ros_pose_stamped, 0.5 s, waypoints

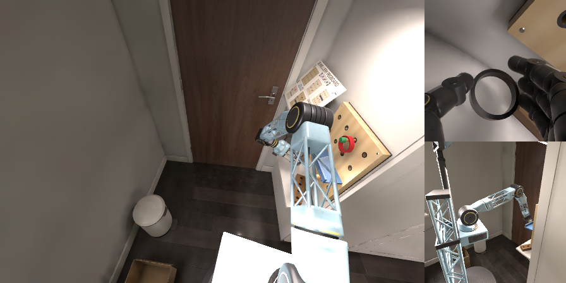R 815 -117 85, 2 -88 -47, -81 -29 51, 62, tips 0 -42 177, 30 25 178, 0 42 178, -30 45 180. Base. Camera 17 227 939, 66 20 -73, 29 -96 0
pose: {position: {x: 0.8148, y: -0.1174, z: 0.0853}, orientation: {x: 0.767, y: -0.385, z: 0.241, w: 0.454}}
gripper: {position: 0.0615}
thumb: {thumb_x: 0.0000, thumb_y: -0.0423, thumb_z: 0.1768}
index: {index_x: 0.0303, index_y: 0.0251, index_z: 0.1781}
middle: {middle_x: 0.0000, middle_y: 0.0425, middle_z: 0.1784}
ring: {ring_x: -0.0303, ring_y: 0.0451, ring_z: 0.1798}
base: {forward: 0.0000, left: 0.0000, turn_left: 0.000}

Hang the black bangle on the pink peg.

pose: {position: {x: 0.7951, y: -0.0722, z: 0.1511}, orientation: {x: 0.821, y: -0.098, z: 0.205, w: 0.524}}
gripper: {position: 0.0465}
thumb: {thumb_x: 0.0000, thumb_y: -0.0324, thumb_z: 0.1754}
index: {index_x: 0.0303, index_y: 0.0253, index_z: 0.1781}
middle: {middle_x: 0.0000, middle_y: 0.0421, middle_z: 0.1784}
ring: {ring_x: -0.0303, ring_y: 0.0299, ring_z: 0.1780}
